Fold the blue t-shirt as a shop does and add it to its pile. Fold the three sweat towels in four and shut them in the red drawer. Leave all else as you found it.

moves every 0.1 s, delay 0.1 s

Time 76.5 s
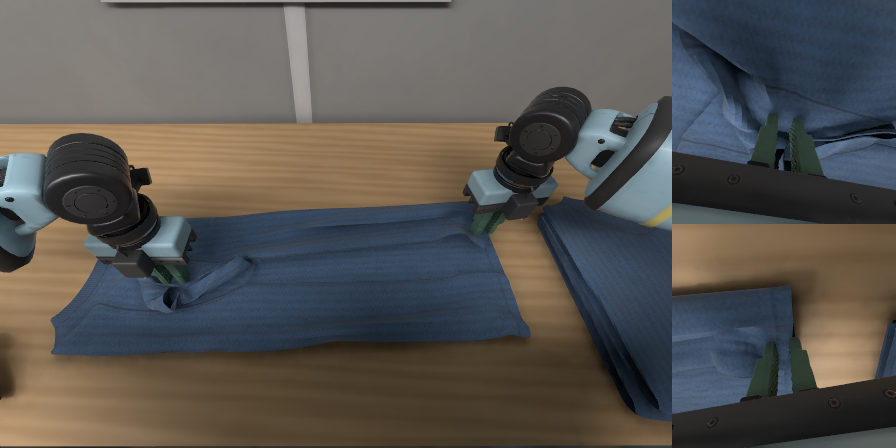C552 R565614333500600501599500516014e619557276 L437612309500600502600500499014e371551269 E500552

R502500487499500499500 L500500478498500500500
R502500486 L500500479
R501497487499499500506 L499497481499500500507
R501490490 L498489488
R501482493499500500506 L498481496499500500511
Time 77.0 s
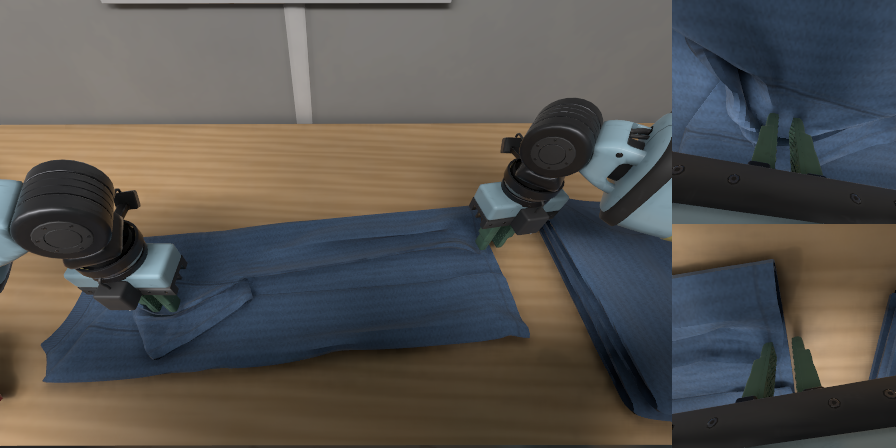C552 R566612326500600500599500517020e623556273 L437610299500600500600500499021e368551265 E500552

R500477495 L497477501
R500477495500500500505 L497475502500500500505
R500476495 L497475502
R500478495 L497477502
R500486497 L498486501
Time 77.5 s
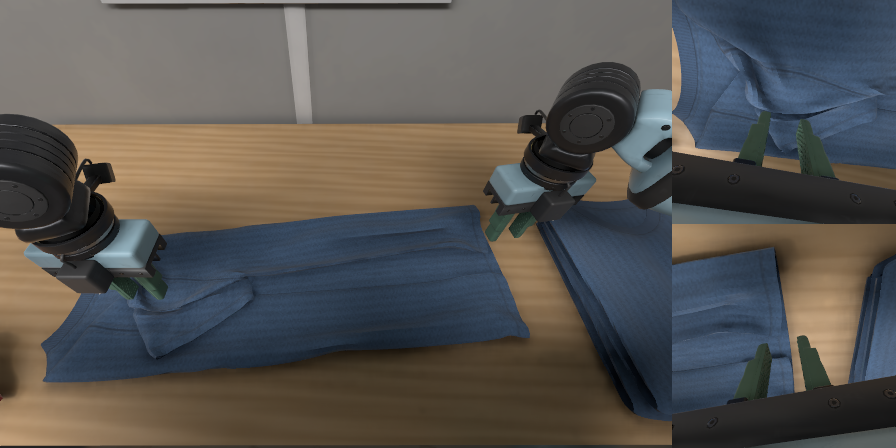C552 R566600323500600500599500517030e624552273 L435597299500600500600500499030e367546264 E500552

L500495501
hold
hold
R500500500 L494502504
L487504508
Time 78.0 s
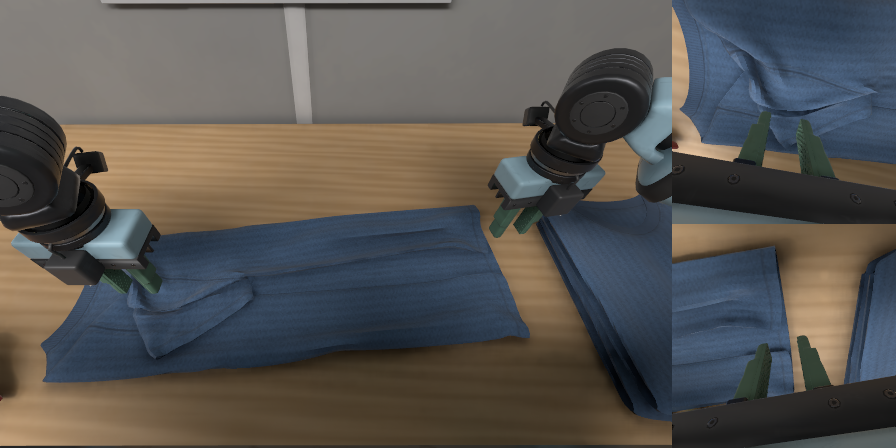C552 R566598323500600500599500517030e624551273 L434596300500600500600500499030e367546264 E500552

L480507512
L475508515500500500503
L473509517
L473509518
L472509518
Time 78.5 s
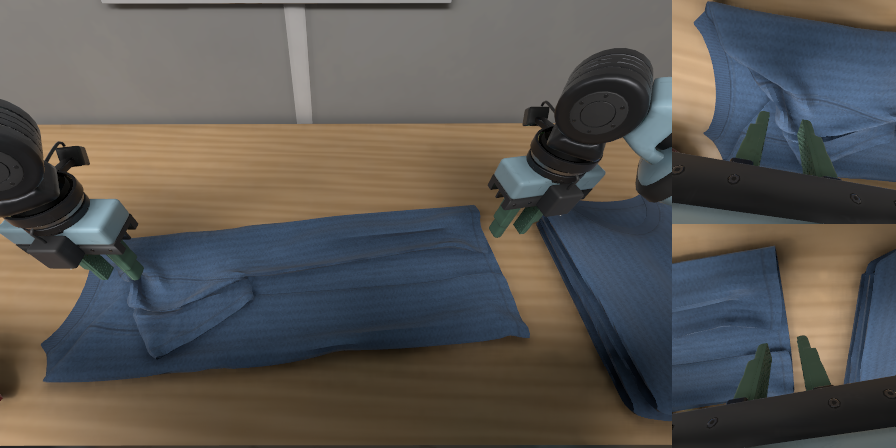C552 R566598323500600500599500517030e624551273 L422601308500600499600500499033e364547258 E500552

L473508517e496498493
L479506513
L485504510
L492503505
hold
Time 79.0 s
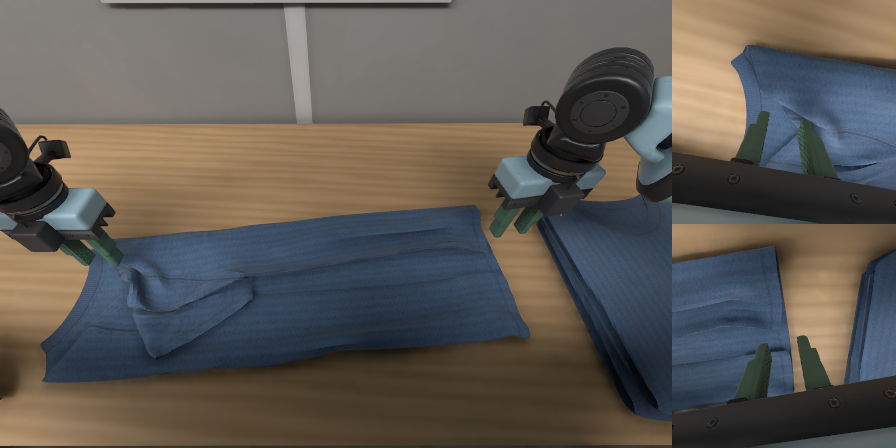C552 R566598323500600500599500517030e624551273 L412603315500600499600500499033e362546256 E500552

hold
hold
hold
L509505500500507500507
L517509501500515500513
L521512501500518500500
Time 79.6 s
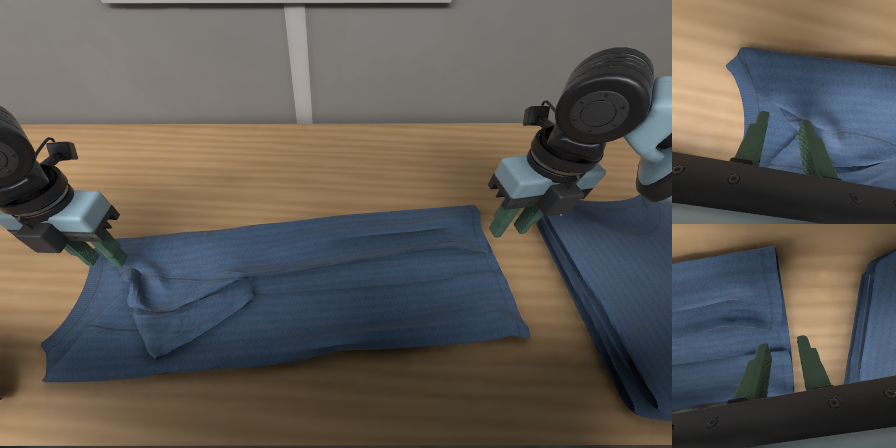C552 R566598323500600500599500517030e624551273 L415606315500600499599500488046e364547258 E500552

L519511500500516500500
L511511499500512500500
L504511500500508500500
L500511500500506500500
L500510500500505500500
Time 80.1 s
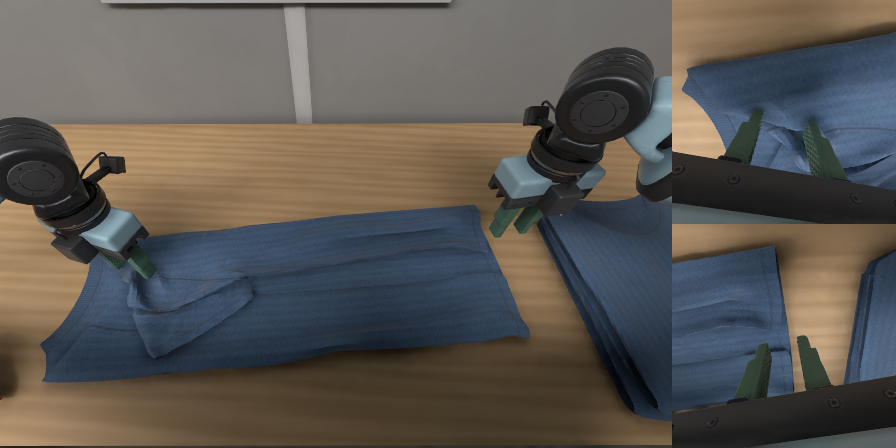C552 R566598323500600500599500517030e624551273 L420612315500600499595500468046e366550261 E500552

L500507500500503500500
hold
hold
L500501500500500500492
hold
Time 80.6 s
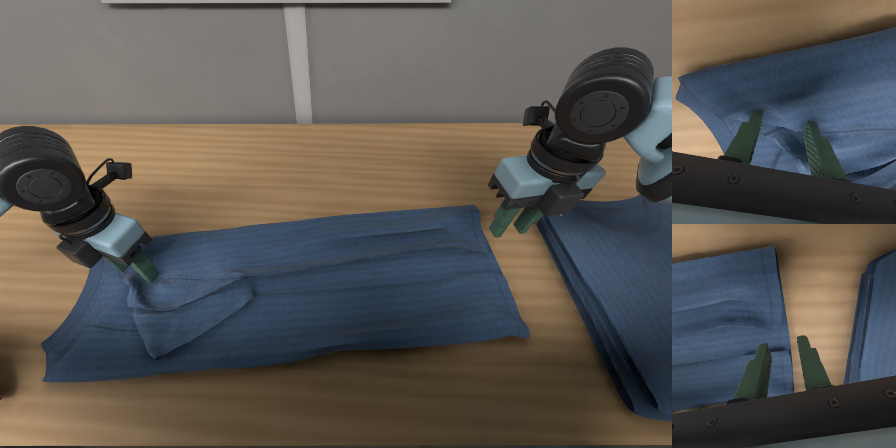C552 R566598323500600500599500517030e624551273 L420613315500600499594500465038e366551261 E500552

hold
hold
L499501500500500500492
hold
hold
hold
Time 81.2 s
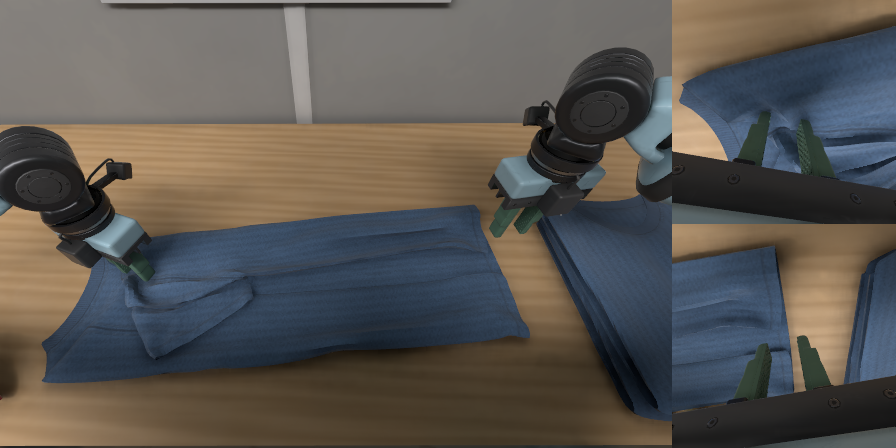C552 R566598323500600500599500517030e624551273 L420613315500600499594500465030e366551261 E500552

L500501500500500500492
hold
hold
hold
L500500500500500500492
hold
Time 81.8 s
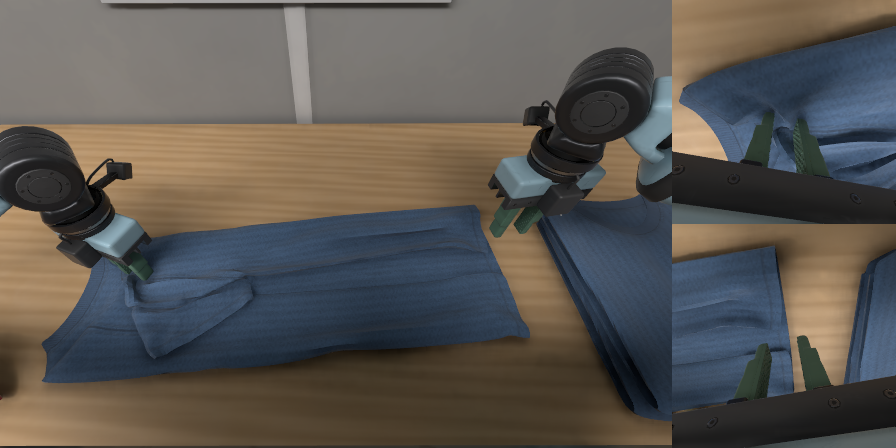C552 R566598323500600500599500517030e624551273 L421613315500600499593500464015e366551261 E500552

hold
hold
L499501500500499500494
hold
L500501500500500500497
hold
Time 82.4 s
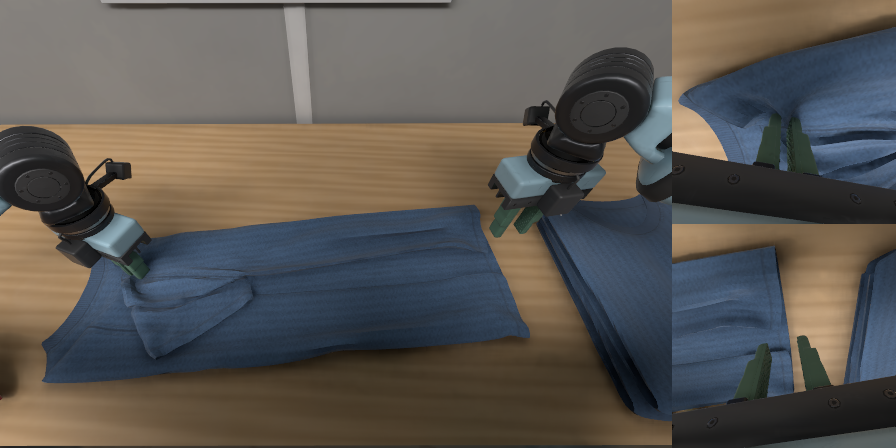C552 R566598323500600500599500517030e624551273 L420613315500600499594500465003e366551261 E500552

L500501500500500500506
hold
L500501500500500500495
hold
hold
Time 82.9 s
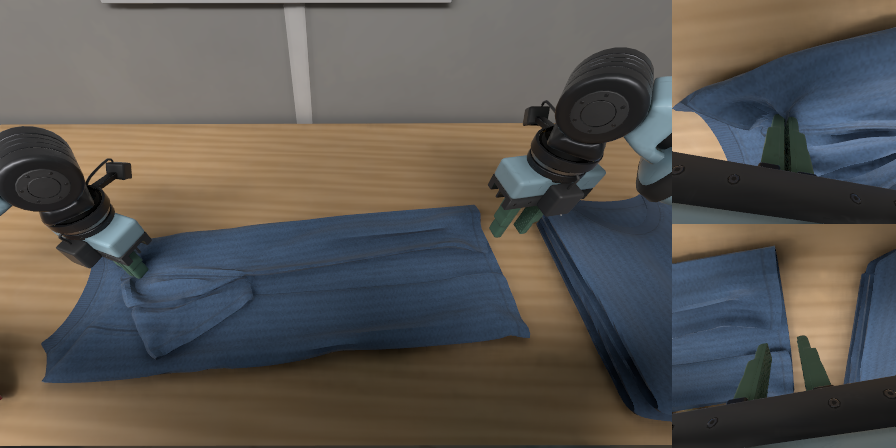C552 R566598323500600500599500517030e624551273 L420613315500600499594500465003e366551261 E500552

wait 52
L499499502
L498497505
L498496506
L498496507
L498498508500499500500
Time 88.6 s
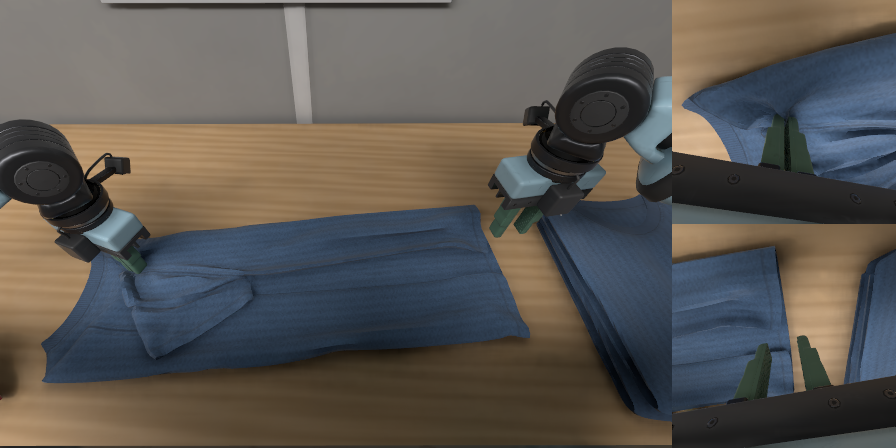C552 R566598323500600500599500517030e624551273 L420612317500600499594500465003e366550262 E500552

L498500510500498500500
L497500511500497500500e503498505
L497500511500497500500e503495506
Re500497500 L497500511500497500500e504498507
L498500511500497500500
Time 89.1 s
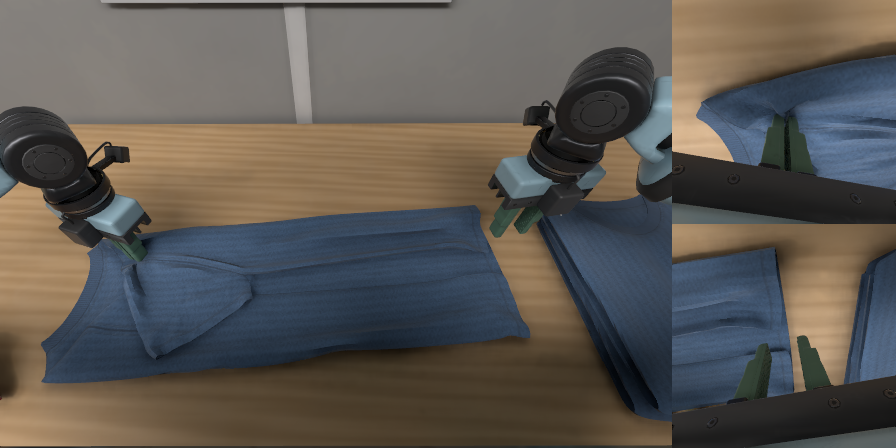C552 R566598323500600500599500517030e624551273 L418611323500600499595499469003e368549265 E500552

L498500511501497500500
L497501510500497501500
L498500507
hold
hold
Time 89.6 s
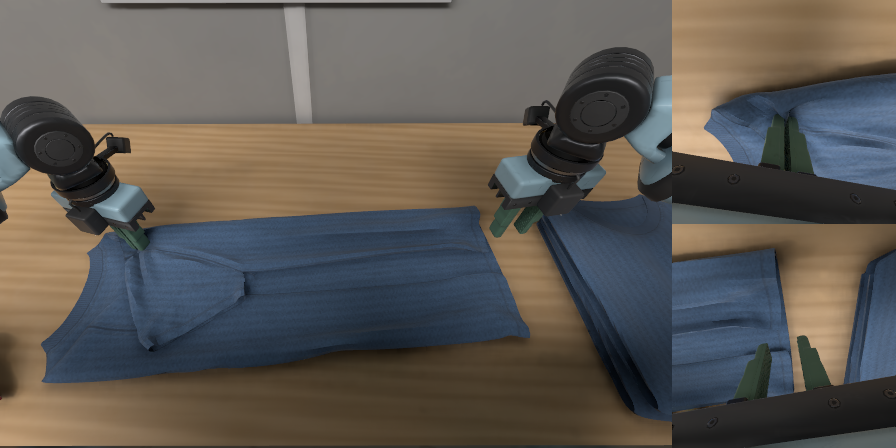C552 R566598323500600500599500517030e624550273 L418611327500600499596500473003e370550267 E500552

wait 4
L498501502501498500500
L497501503501497500500
L496501504500497500500
L496501504500497500507
L496501503500497500500
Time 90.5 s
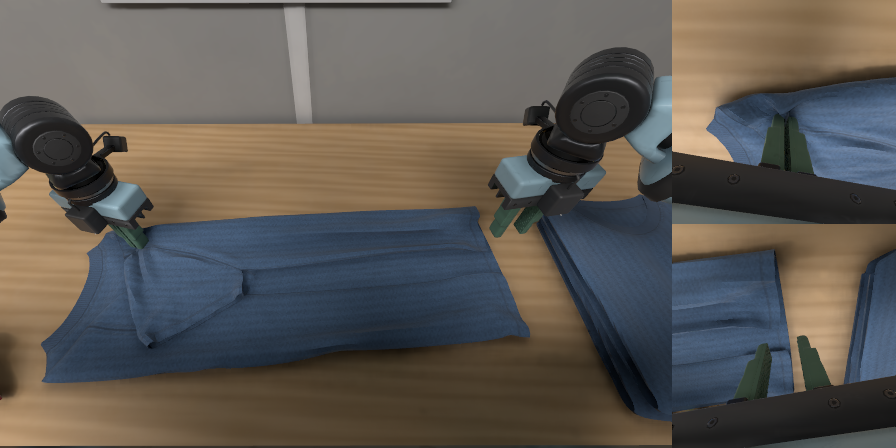C552 R566598323500600500599500517030e624550273 L416612328500600500597500477003e370550267 E500552

L496501501500498500512
L497501500
L497500500500499500510
L497500499500498500500
L497498499500498500505
